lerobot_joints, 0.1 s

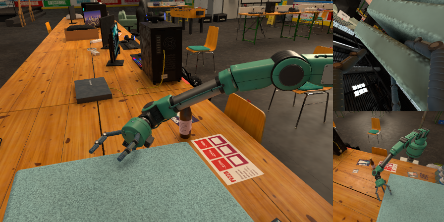R joints 118 78 5 35 89 70 161, -253 -1106 236, 69 -71 -17, -3 21 -98, 128. Torso joints 147. Camera 378 -1095 729, -85 26 -45, 30 95 -2
{"j1.pos": 118.4, "j2.pos": 78.2, "j3.pos": 5.1, "j4.pos": 35.0, "j5.pos": 89.4, "j6.pos": 70.0, "j7.pos": 160.5, "grip.pos": 100, "t1.pos": 147.0}

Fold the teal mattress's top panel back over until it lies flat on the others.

{"j1.pos": 119.0, "j2.pos": 77.3, "j3.pos": 5.4, "j4.pos": 35.9, "j5.pos": 89.7, "j6.pos": 69.1, "j7.pos": 160.8, "grip.pos": 100, "t1.pos": 147.2}
